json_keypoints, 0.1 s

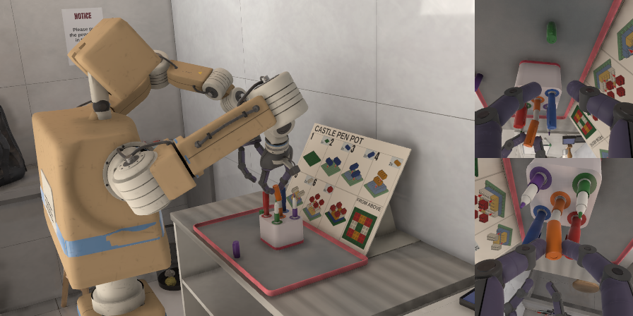R 458 -2 965, 18 42 -89, -98 -1 -20, 11, tips 0 -14 146, 0 14 146. L 482 142 957, 7 -40 -91, 98 18 0, 25, tips 0 21 146, 0 -20 147. Base. Camera -198 -1173 1439, 41 87 -27, 89 -44 -7
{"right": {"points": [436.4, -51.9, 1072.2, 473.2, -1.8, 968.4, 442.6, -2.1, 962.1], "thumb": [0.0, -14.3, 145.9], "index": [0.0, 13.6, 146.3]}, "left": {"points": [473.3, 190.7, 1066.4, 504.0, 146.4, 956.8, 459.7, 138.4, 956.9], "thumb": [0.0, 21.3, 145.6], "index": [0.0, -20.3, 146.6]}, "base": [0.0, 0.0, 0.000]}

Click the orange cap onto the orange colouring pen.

{"right": {"points": [441.8, -52.1, 1072.0, 473.0, -2.1, 966.9, 453.4, -2.3, 962.9], "thumb": [0.0, -5.6, 142.8], "index": [0.0, 1.0, 141.2]}, "left": {"points": [473.6, 190.8, 1066.3, 504.4, 146.5, 956.8, 459.9, 138.5, 956.8]}, "base": [0.0, 0.1, 0.000]}
